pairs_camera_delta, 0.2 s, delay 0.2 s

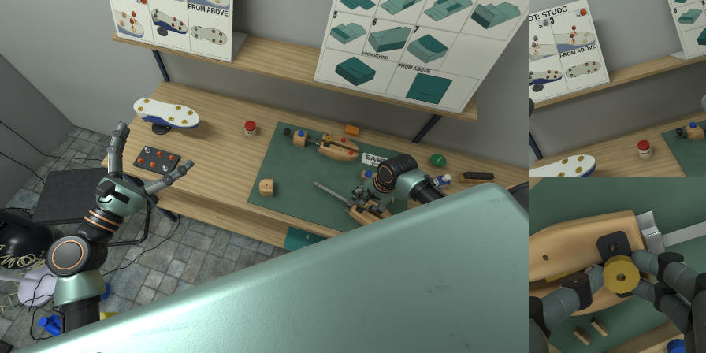R 337 92 847, 0 47 88, -65 -68 35, 17, tips 0 -17 145, 12 18 146, -12 17 146. L -229 -58 523, 43 -84 33, 87 48 9, 126, tips 0 75 145, 12 -74 147, -12 -74 147. Base. Camera 863, 0 -47 -88

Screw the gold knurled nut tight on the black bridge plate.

R: position x=+0 y=-3 z=-1 rotation rx=+0.0 ry=-0.8 rz=-2.4 grip=-15 thumb thumb_x=+0 thumb_y=+11 thumb_z=-4 index index_x=+0 index_y=-9 index_z=-3 middle middle_x=+0 middle_y=-8 middle_z=-2 | L: position x=+0 y=+0 z=+0 | base forward=+0 left=+0 turn_left=+0.0
